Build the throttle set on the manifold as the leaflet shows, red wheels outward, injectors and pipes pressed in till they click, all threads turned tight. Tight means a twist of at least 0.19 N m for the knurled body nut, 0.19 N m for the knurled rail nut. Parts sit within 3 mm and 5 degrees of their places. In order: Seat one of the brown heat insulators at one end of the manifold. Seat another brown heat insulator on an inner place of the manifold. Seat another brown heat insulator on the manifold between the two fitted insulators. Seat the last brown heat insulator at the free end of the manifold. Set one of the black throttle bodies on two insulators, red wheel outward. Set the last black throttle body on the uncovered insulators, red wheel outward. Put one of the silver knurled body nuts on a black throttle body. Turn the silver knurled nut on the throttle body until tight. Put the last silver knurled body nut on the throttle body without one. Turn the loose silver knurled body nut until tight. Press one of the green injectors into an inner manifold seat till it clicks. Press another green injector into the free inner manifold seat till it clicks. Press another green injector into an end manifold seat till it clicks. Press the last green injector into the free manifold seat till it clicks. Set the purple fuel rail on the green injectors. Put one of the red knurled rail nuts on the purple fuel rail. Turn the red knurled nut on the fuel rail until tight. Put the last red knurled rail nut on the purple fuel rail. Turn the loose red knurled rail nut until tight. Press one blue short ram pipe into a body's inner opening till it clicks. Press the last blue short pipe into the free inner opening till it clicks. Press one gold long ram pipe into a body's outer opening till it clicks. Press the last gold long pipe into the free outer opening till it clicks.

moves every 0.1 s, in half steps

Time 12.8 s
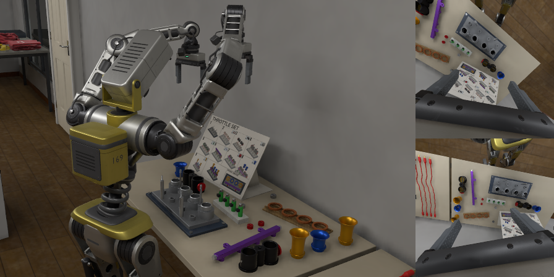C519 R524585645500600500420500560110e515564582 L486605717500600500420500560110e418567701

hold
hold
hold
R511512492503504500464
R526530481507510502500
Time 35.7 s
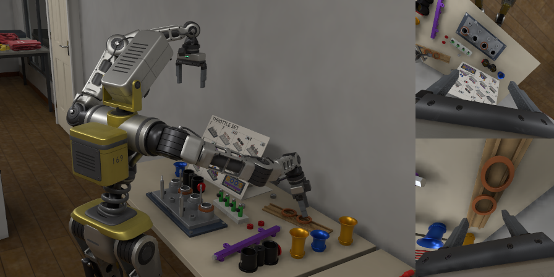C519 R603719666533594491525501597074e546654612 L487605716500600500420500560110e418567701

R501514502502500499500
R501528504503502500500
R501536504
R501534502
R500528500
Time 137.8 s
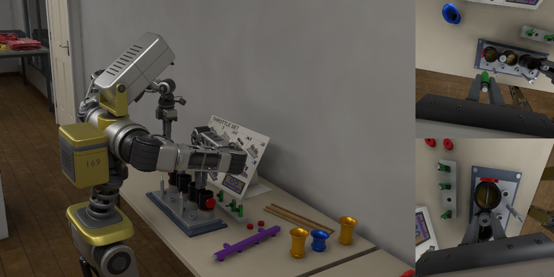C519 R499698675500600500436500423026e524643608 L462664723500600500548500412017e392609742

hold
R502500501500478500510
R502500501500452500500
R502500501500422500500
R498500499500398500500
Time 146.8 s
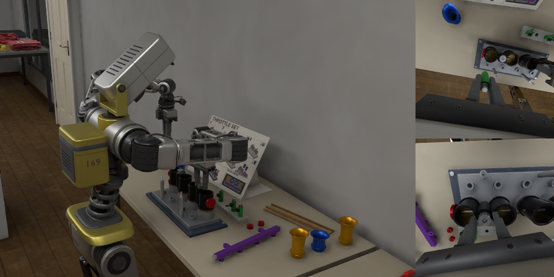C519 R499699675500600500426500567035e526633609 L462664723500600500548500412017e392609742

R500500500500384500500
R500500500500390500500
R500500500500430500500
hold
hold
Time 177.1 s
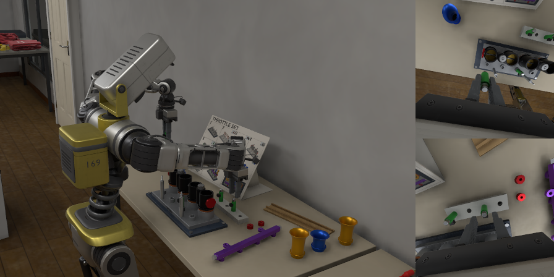C519 R533711682500600500548500412033e523642612 L462664723500600500548500412017e392610742

R493550503
R499548502502500501500
R500542500
R500530500500500500500
R500518500
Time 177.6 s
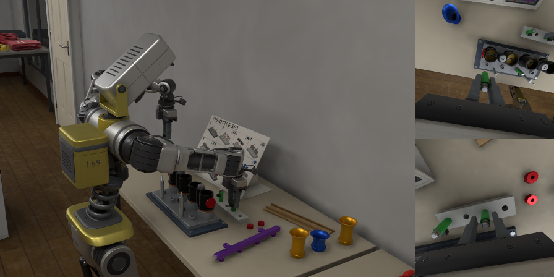C519 R532722682500600500548500412033e520648614 L462664723500600500548500412017e392610742

R500510500
hold
R500502500
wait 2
R500500500500500500467
hold
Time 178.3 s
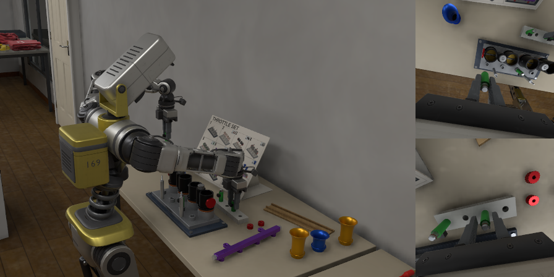C519 R532723682500600500548500412028e520648614 L462664723500600500548500412017e392610742

hold
hold
R500496500 L498502499
R500480500 L493508488503498499500
R499458497 L489520476504496498500
R500432486500492500500 L494542458507496497500
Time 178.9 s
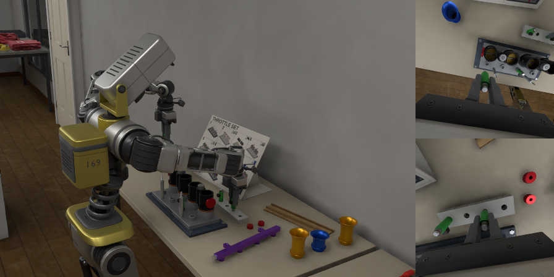C519 R532719682500600500548500412017e521646613 L461666721501600502549501413017e391610742

R500414474500484500500 L502564439510498499500
R501410458499478502500 L514570428512502500500
R499414447499476502500 L525566425509506501500
R498414444499476502500 L531564427504508501500e599500488
R499414447499476502500 L533566431502506501500
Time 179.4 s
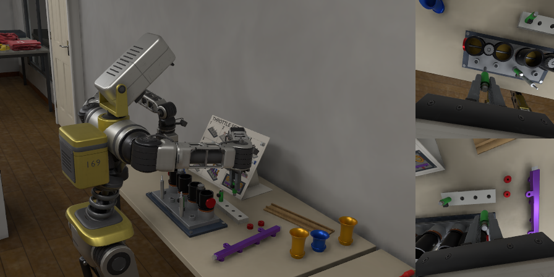C519 R532695671500600500564500423017e529634599 L465684702501599510547509412017e411611742

R499422454500480500500 L530576446496502502500
R498436463500484500500 L523586465489498502500
R499464473497486501500 L508582491486494500500
R499486483497490501500 L497572508488492497500
R501498491500494500500 L495554511492494497500
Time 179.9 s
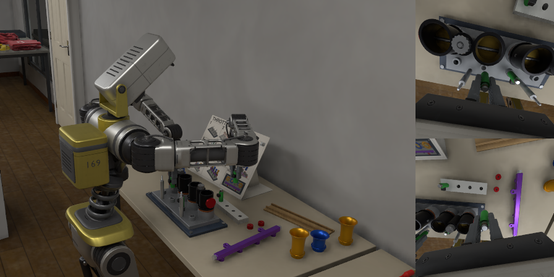C519 R532682662500600500575500433017e532628590 L469705695499600502549502413017e422622740

L496536507496496499500
L499516504498498499500
hold
hold
hold
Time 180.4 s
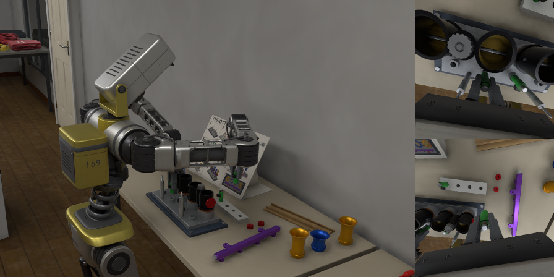C519 R532682661500600500575500434017e532628589 L469710696500600500550500414017e420625741

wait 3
L501506498
L499514497500498500500
L499524497
L500530500500498500500
L500532500
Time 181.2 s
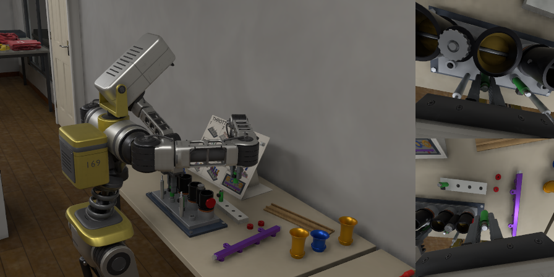C519 R532682661500600500575500434017e532628589 L469714696500600500551500414017e422628740

L500532500
L500530500
L500534500
hold
R503502502 L500536500
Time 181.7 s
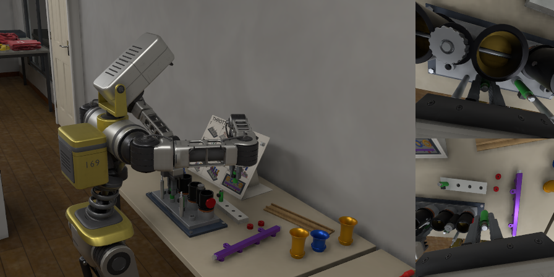C519 R531681661500600500575500434017e532628589 L469716696500600500552500414017e422629740

hold
L500534500
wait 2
L500528500
L500520500
L500514500
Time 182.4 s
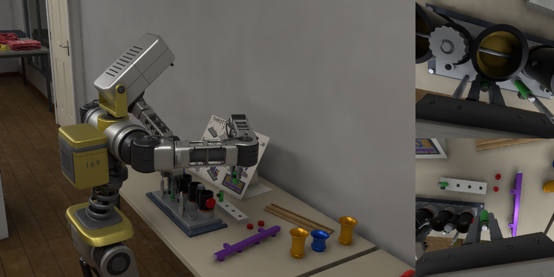C519 R532682661500600500575500434017e532628589 L469716696500600500551500414017e422629740

L500510500
L500508500
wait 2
L500502500
L500496500
L500494500
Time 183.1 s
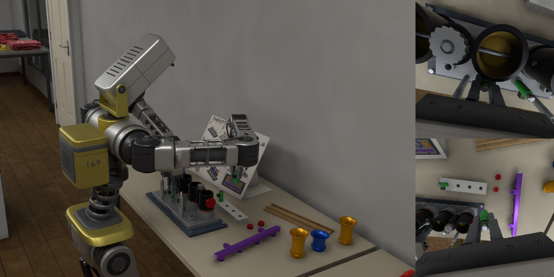C519 R532682661500600500575500434017e532628589 L469716696500600500551500414017e422629740

hold
hold
L500500500
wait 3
L500500500500500500516
hold
L498500499
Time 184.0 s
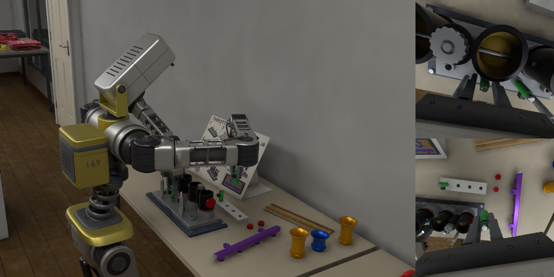C519 R532682661500600500575500434017e532628589 L469716696500600500552500414033e422629740

hold
L500492500
L500470500
L502444501
L508418503
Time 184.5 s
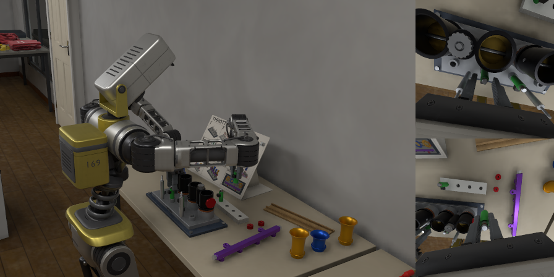C519 R532682661500600500575500434017e532628589 L469707696500600500552500414033e420626741

L522406507502498501500
L550418511503496502500e521452490
R500500500 L577442517504496501500
L597474520504496501500
L604502520504496501500
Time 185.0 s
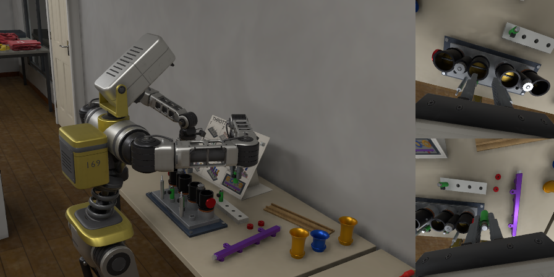C519 R532681661500600500575500434017e532628589 L487692700499600504554503416033e428617737

L604522516
L603534514499502497500
L601544513497504498500
L592548512496506499500
L578548508496508499500
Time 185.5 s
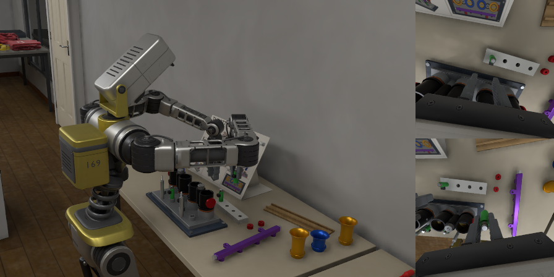C519 R532682661500600500575500434017e532628589 L514701703499600501552502415033e447626726

L559546508497508498500
L537540505498506499500
L518530502
L506514502
hold
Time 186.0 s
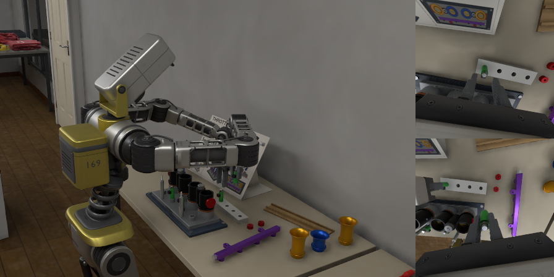C519 R532682661500600500575500434017e532628589 L521709704499600500549500413033e454633719

hold
hold
hold
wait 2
L499520497498500499500
L498538496
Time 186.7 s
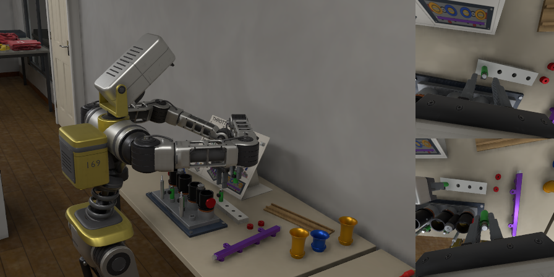C519 R532682661500600500575500434017e532628589 L521712704500600499549499413033e453634719

L498548496
L500548500
L500542500
L500532500
L500518500
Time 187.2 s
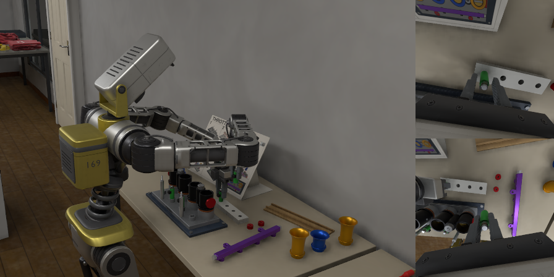C519 R532682661500600500575500434017e532628589 L520722704500600499549499413033e454640717

L500510500
hold
hold
hold
L500500500500500500467
hold
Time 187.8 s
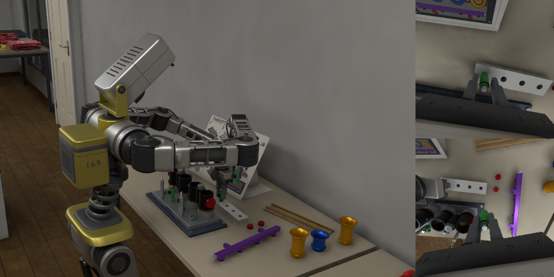C519 R532682661500600500575500434017e532628589 L520723704500600500549500413018e454641716

hold
hold
R491500496497504501500 L500490500
R473500490494508501500 L500472500
R448504481493512503500 L494446501500504500500
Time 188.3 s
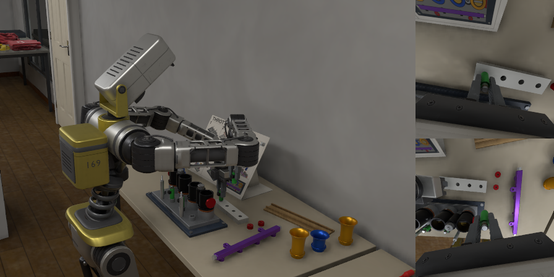C519 R529682660499600498573499432017e532628589 L521720704500600499549499413017e454639717

R424512470494518506500 L484424499500512500500
R409518464496522507500 L475410498500518500500e475436534
R406522465499522509500 L465410499500522500500
R408532473505520508500 L458412499499524502500
R409540482507520504500 L458412499499526502500
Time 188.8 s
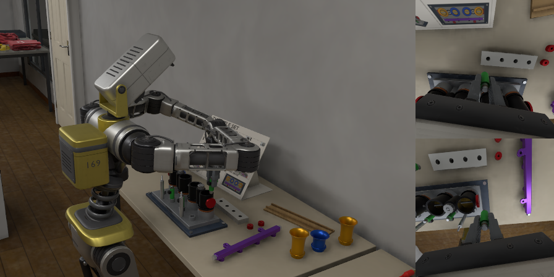C519 R506687652493600498560502420017e533632585 L513698703501600500534499406017e447624726

R418550497507516500500 L462418499500522500500
R434564514506512494500 L467428500502518501500
R455570525503510492500 L474450500501516503500
R478568531498506492500 L483474501499512502500
R493556526497504493500 L490494501500508500500
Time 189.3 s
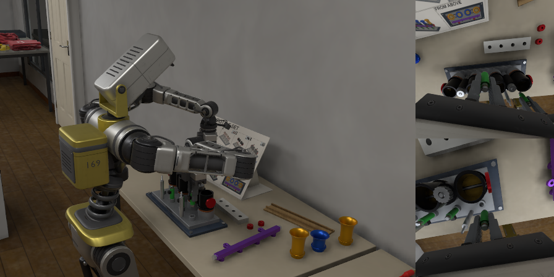C519 R491704656498600501551502414017e530641594 L505682703500600500517500402017e439616731

R497540515498502496500
R501524506
R502510501
hold
hold
hold
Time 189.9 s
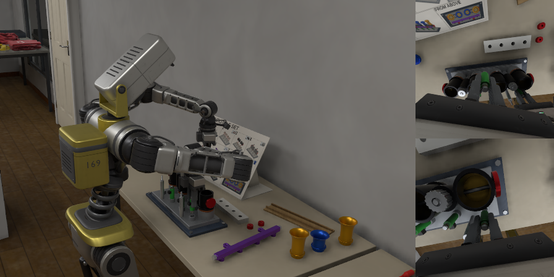C519 R491710658500600500550500413017e528644597 L504682703500600500516500401017e439616731

hold
R500500500
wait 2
R500506500498502499500
R500514500498504499500
R500522500500504500500
R500530500
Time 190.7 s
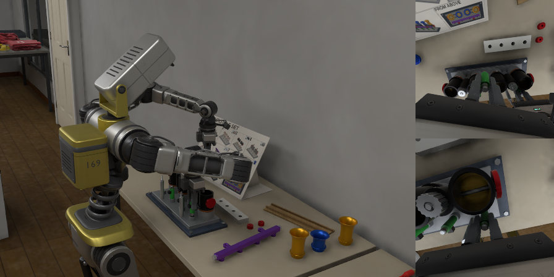C519 R491713658500600500548500412017e528646597 L504682703500600500516500401017e439616731

R501532498
R500530500
R500524500
R501530498 L500500500
R501534498
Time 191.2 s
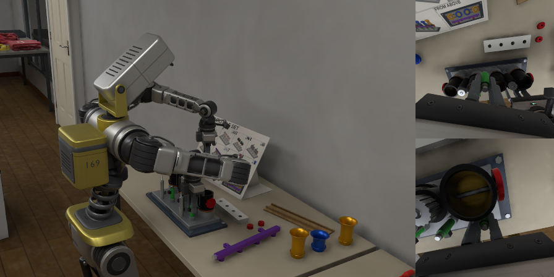C519 R491716658500600500548500412017e527648597 L504681703500600500516500401017e439616731

R501536498
R501538498
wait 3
R501530498
R501524498
R501518498
R500512500
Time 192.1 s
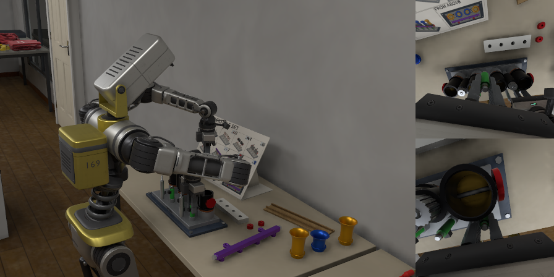C519 R491716658500600500548500412017e527648597 L504681703500600500516500401017e439616731

R500510500
hold
hold
R500502500
R500496500
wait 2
R500500500
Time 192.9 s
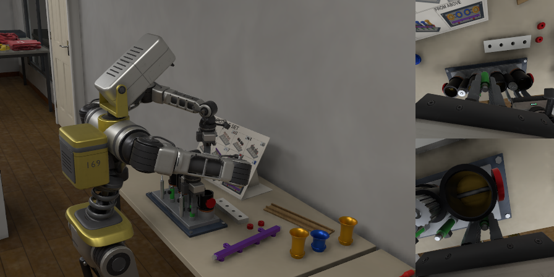C519 R491716658500600500548500412017e527648597 L504681703500600500516500401017e439616731

hold
hold
hold
R500500500500500500525
hold
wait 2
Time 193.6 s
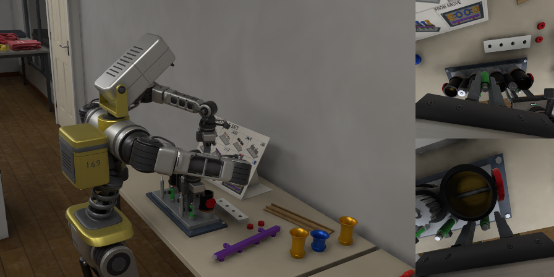C519 R491716658500600500548500412042e527648597 L504681703500600500516500401017e439616731

R498498499
R500482500
R503460499
R503434495497500501500
R506416487497498501500
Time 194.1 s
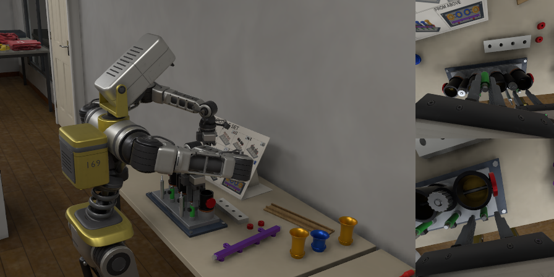C519 R491705657500600499548499412042e529644597 L504681703500600500516500401017e439616731

R524436463493494503500
R547476435488490504500
R566508424485488505500
R576524428485490505500
R579528437488492504500
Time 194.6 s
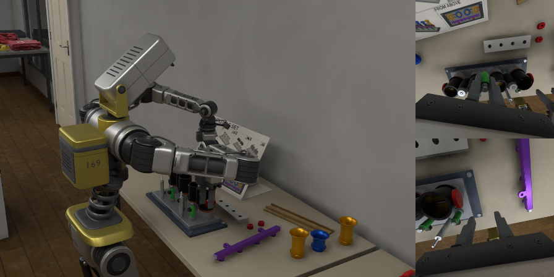C519 R507703640497599488556492417042e532639581 L504681703500600500516500401017e439616731

R585528443491494503500
R587528447494494501500
R589528451498492499500
R589530455506492499500
R588532460511494498500e491498444
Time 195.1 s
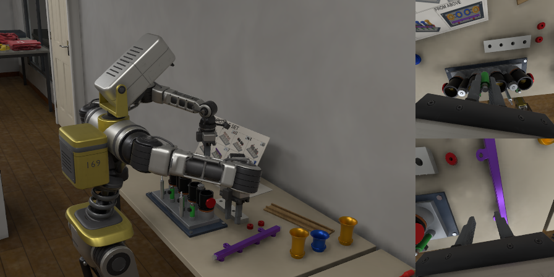C519 R530711627496599488561493421042e531639565 L504682703500600500516500401017e439616731

R580534466515494495500e489500450
R567536474516494494500e490502457
R543534482514496497500
R523528491508496498500
R511518498504498498500
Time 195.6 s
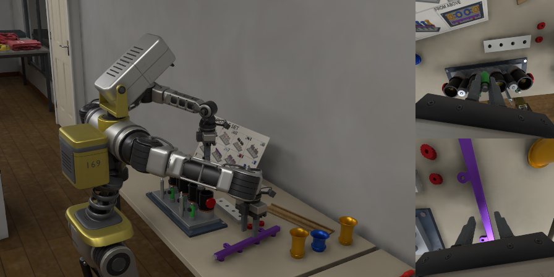C519 R543719622499600499564499423042e529640556 L504681703500600500516500401017e439616731

hold
hold
hold
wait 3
R497502508503500499500
R496506514
